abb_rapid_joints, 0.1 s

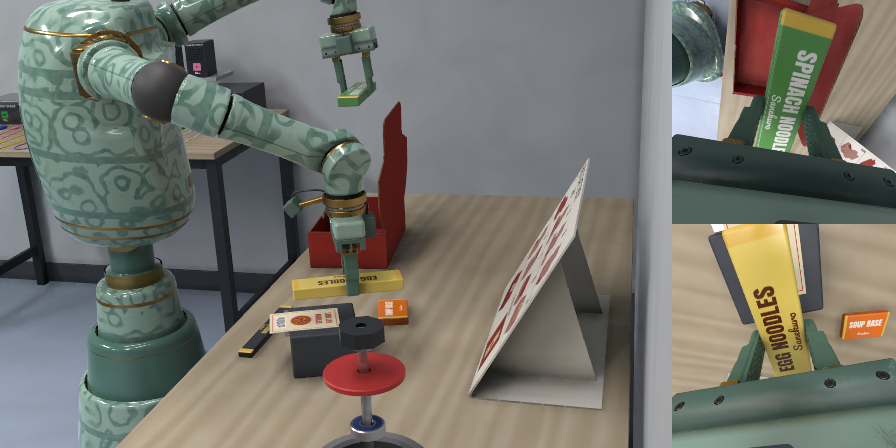R joints 100 68 -122 79 119 -74 27, 458 -506 135, 1 1 -100, -5 100 1, 45. L joints 118 11 -106 80 137 -94 -12, 517 19 361, 12 -3 -99, 96 -27 13, 46. Torso joints 374. Base. Camera 412 -1878 686, 2 95 -31, 100 -4 -7
T_ROB_R: MoveAbsJ [99.7,67.6,-121.8,79.2,118.5,-73.6,26.9], vmax, fine, tool0;
T_ROB_R: g_MoveTo 44.8;
T_ROB_L: MoveAbsJ [118.5,11.0,-106.1,80.2,137.0,-94.1,-11.9], vmax, fine, tool0;
T_ROB_L: g_MoveTo 45.6;
Set_torso [374.4];
Set_base [0.0,0.0,0.0];

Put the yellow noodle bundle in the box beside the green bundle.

T_ROB_R: MoveAbsJ [99.7,67.5,-121.8,79.1,118.6,-73.8,26.9], vmax, fine, tool0;
T_ROB_R: g_MoveTo 42.5;
T_ROB_L: MoveAbsJ [113.6,11.5,-107.3,82.3,130.3,-89.5,-11.7], vmax, fine, tool0;
T_ROB_L: g_MoveTo 41.8;
Set_base [-0.1,-0.1,0.0];
